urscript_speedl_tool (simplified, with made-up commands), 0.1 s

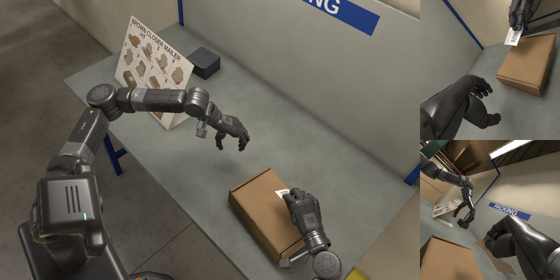R 232 912 465, -18 62 77, -15 -79 60, 0, tips 15 45 122, 21 53 125, 1 53 125, -12 46 121, -28 51 109. L 74 942 677, 4 100 -5, -100 5 4, 51, tips 15 -14 125, 21 -79 125, 4 -79 125, -12 -80 122, -27 -81 110. Base. Camera 1107, 0 80 60, 100 0 0

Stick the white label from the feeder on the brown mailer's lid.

right: speedl(in_tool([0.104, 0.045, 0.093, 0.00, 0.29, -0.23]), a=5)
right: rq_move(255)
right: set_thumb([0.000, 0.000, 0.000])
right: set_index([0.000, 0.000, 0.000])
right: set_middle([0.000, 0.000, 0.000])
right: set_ring([0.000, 0.000, 0.000])
right: set_little([0.000, 0.000, 0.000])
left: speedl(in_tool([0.026, -0.091, 0.020, -0.31, -0.20, 0.57]), a=5)
left: rq_move(120)
left: set_thumb([0.000, 0.000, 0.000])
left: set_index([0.000, 0.000, 0.000])
left: set_middle([0.000, 0.000, 0.000])
left: set_ring([0.000, 0.000, 0.000])
left: set_little([0.000, 0.000, 0.000])
set_base([0.000, 0.000, 0.00])
